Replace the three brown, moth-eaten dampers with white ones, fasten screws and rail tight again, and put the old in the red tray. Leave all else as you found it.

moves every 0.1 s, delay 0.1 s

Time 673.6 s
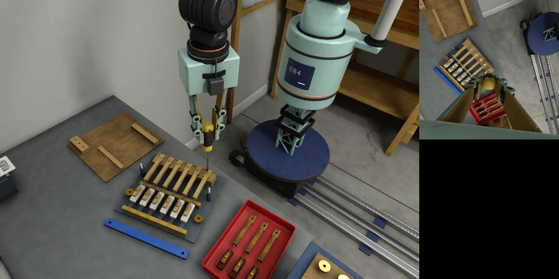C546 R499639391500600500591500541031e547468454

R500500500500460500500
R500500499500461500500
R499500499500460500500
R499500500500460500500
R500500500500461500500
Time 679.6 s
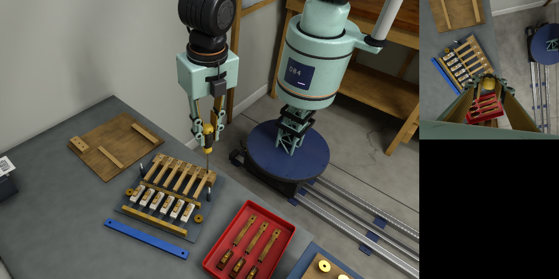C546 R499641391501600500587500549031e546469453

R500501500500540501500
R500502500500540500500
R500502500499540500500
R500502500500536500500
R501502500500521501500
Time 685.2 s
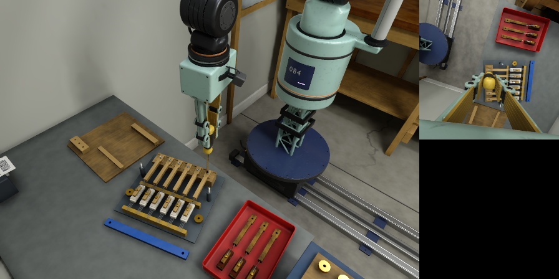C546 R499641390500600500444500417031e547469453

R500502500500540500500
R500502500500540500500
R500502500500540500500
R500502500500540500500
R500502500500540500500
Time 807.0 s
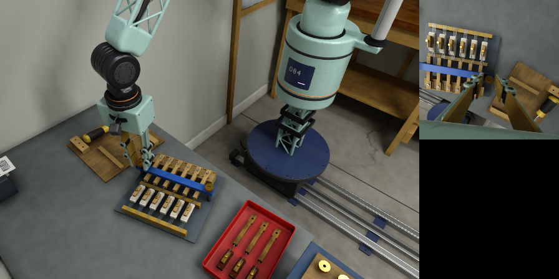C546 R446675395500600500404500527035e508506448

R500500500500461500500
R500500500500461500500
R500500500500461500500
R500499500500461500500
R500500500500462500500
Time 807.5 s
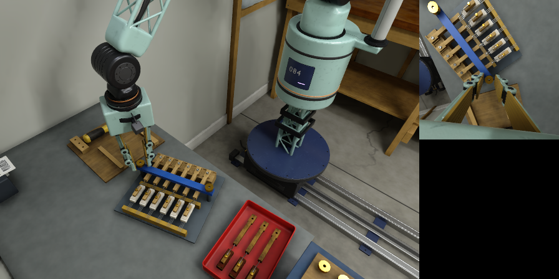C546 R446675395500600500408500460035e508506448

R500501500500462500500
R500500500500461500500
R500499500500461500500
R500500500500461500500
R500500500500461500500
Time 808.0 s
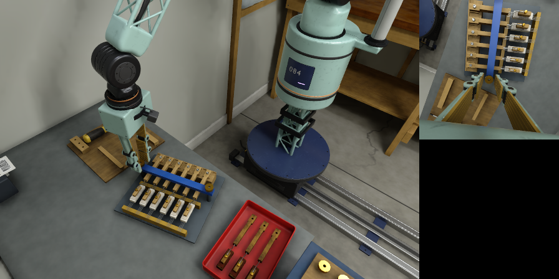C546 R446675395500600500467500406035e508505449

R500500500500465500479
R500500500500480500500
R500500500500494500500
hold
R500500500
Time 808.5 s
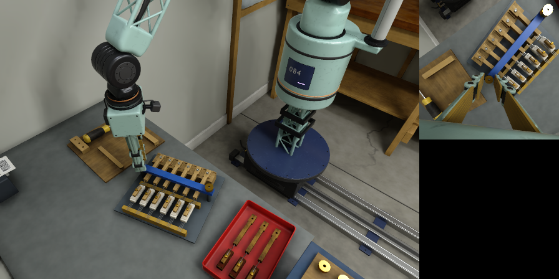C546 R446675395500600500515500401026e508505449

hold
hold
hold
R500500500500517500500
R500500500500534500500
R500500500500539500500
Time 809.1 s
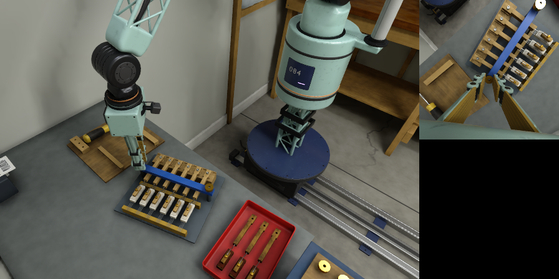C546 R446675395500600500497500400023e508505449

R500500500500539500500
R500500500500539500500
R500500500500539500500
R500500500500539500500
R500500500500539500500
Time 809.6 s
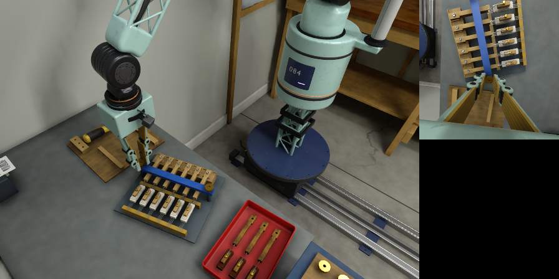C546 R446675395500600500429500430023e508506448

R500500500500539500500
R500500500500539500500
R500500500500540500500
R500500500500539500500
R500500500500539500500
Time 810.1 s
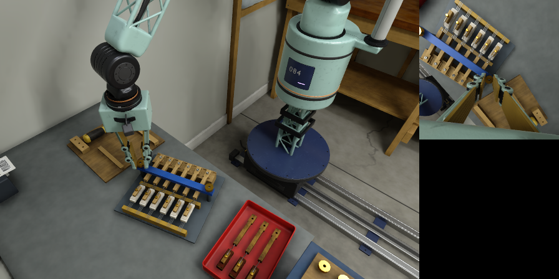C546 R446675394500600500400500490023e508506448

R500500500500539500500
R500500500500539500500
R500500500500539500500
R500500500500540500500
R500500500500539500500
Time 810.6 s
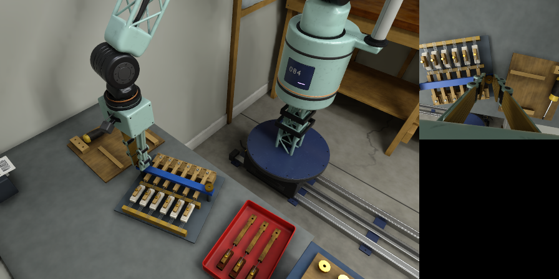C546 R446675395500600500426500567023e508506448

R500500500500539500500
R500500500500539500500
R501500500500539500500
R501500500500539500500
R500500500500539500500
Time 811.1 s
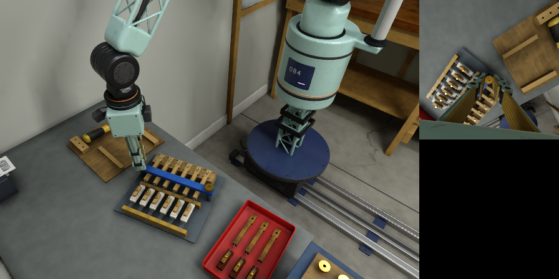C546 R446675395500600500493500600023e508506449

R500500500500540500500
R500500500500539500500
R501500500500539500500
R501500500500540500500
R500500500500541500500
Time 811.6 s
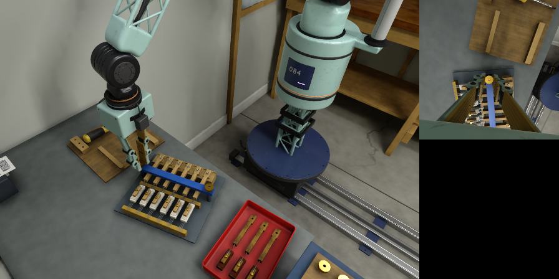C546 R446675395500600500557500582023e508506449

R500500500500541499500
R500499500500540499500
R500499500500540500500
R500499500500541500500
R500499500500540500500
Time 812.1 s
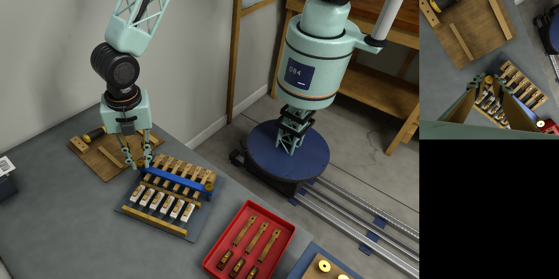C546 R446675395500600500599500512024e508506449

R500499501500532500500
R500499500500517500500
hold
R500499500500501500500
hold
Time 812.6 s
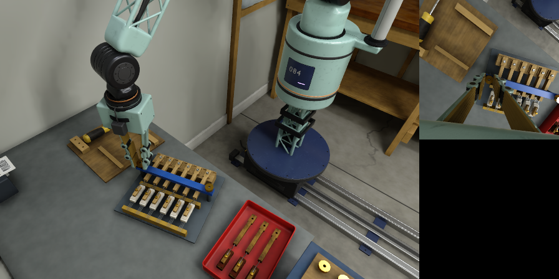C546 R446675395500600500597500476024e508506449

hold
hold
hold
R500498499
hold
hold
R500498500500501500510
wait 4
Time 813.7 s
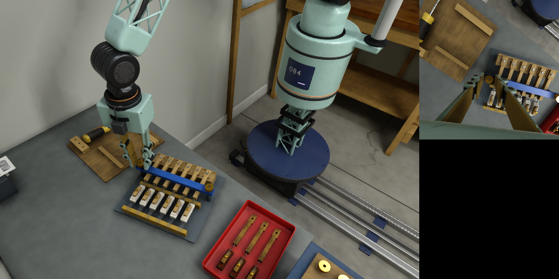C546 R446674395500600500597500476035e508506449

R500501500500500500500
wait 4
R500501500
hold
hold
hold
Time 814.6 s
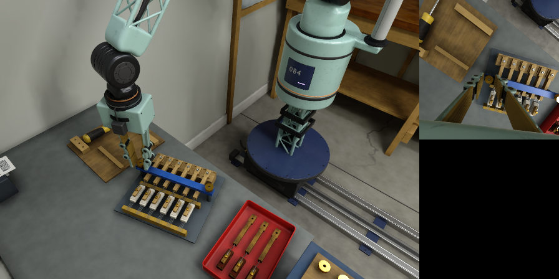C546 R446675395500600500597500475035e508506449

R500492500
R500482500500500500521
R502472502
R505468504500500500540
R509467507500500500540
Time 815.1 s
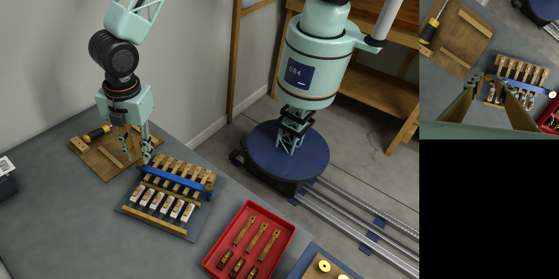C546 R446666395500600500597500475039e510501451

R513470511500500499540
R517474515501500499540
R521476518501500499540
R523477519501500499534
R523478520501500499540
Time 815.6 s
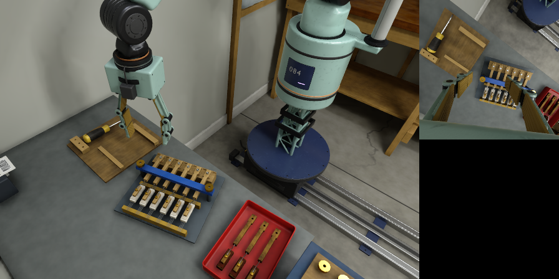C546 R455651403499600499597501475109e519485458

R523478520501500499528
R523478519501500499535
R523478519
R522479519501500498522
R517483515
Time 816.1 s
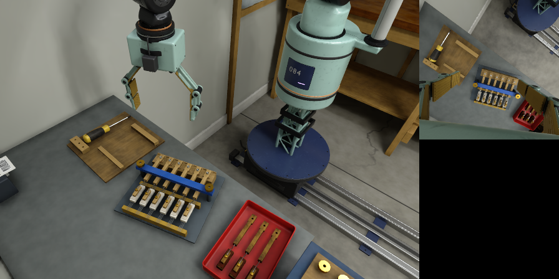C546 R467639413498600499597501475166e530470467

R512489510
R506496505
hold
R500500500
hold
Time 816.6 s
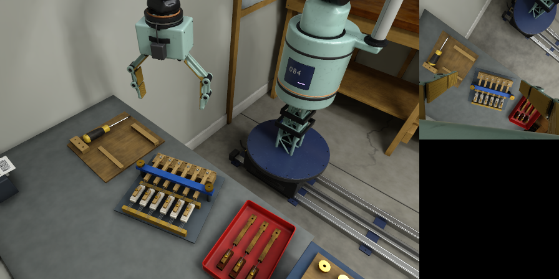C546 R472634418500600499597500475176e534464472

hold
hold
hold
hold
hold
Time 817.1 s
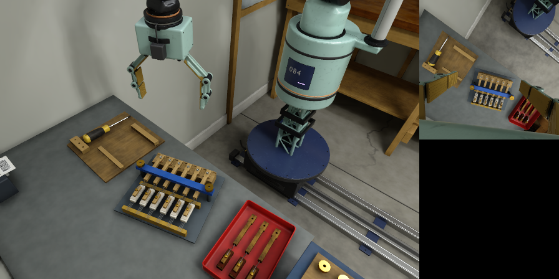C546 R472634418500600499597500475176e534464472

hold
hold
hold
hold
hold
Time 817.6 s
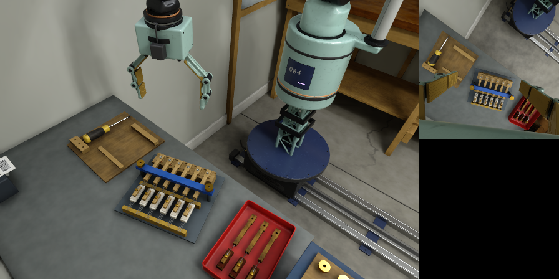C546 R472634418500600499597500475176e534464472

done
